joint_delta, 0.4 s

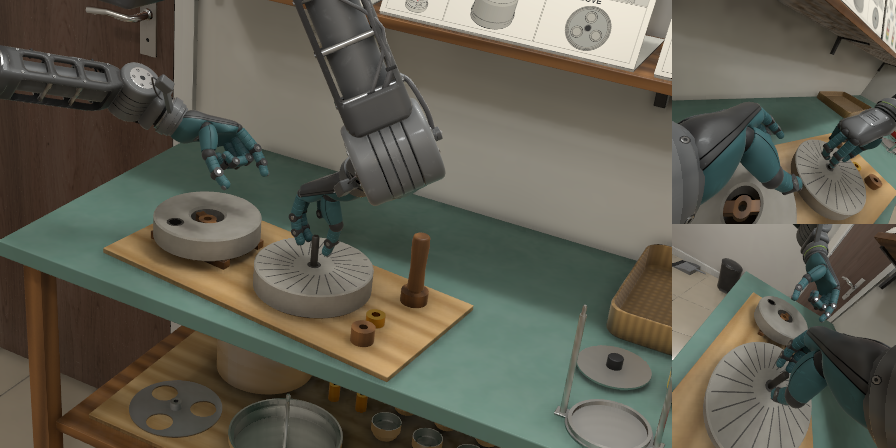R joints -3 36 -37 95 64 -48 -66, 327 -138 94, 1 3 -100, 16 99 3, 34, tips 15 23 124, 26 70 125, 6 72 125, -10 41 59. L joints -20 13 -19 97 64 -35 -9, 343 26 149, -13 -76 -64, -99 16 1, 45, tips 15 -5 125, 15 -88 126, 6 -44 74, -10 -40 66. Torso joints 628. Base. Camera -950 -1010 927, 74 49 -46, 58 -81 8

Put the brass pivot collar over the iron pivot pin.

R485530526584482462559506t500497500i499504500m500503500r500499507 L500500500499500500499499t500500500i500500500m500500500r500500500 B500500500
